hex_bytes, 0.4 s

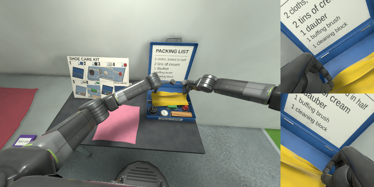R 301 542 485, -8 100 4, 7 -4 100, 0, tips 16 39 123, 17 54 124, 6 45 63, -10 43 56, -22 42 51. L 104 544 501, 8 100 3, -7 4 -100, 0, tips 16 -38 123, 17 -52 124, 6 -45 62, -10 -43 56, -22 -42 51. Base. Head 5 48. Camera 630, 0 75 66, 100 0 0

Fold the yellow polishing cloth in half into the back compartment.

7D39E59E76E180A7E0FFF8008008008008008008008008008008008008008008007D662B9DC9137FE81DFF9800800800800800800800800800800800800800800800800800800800800
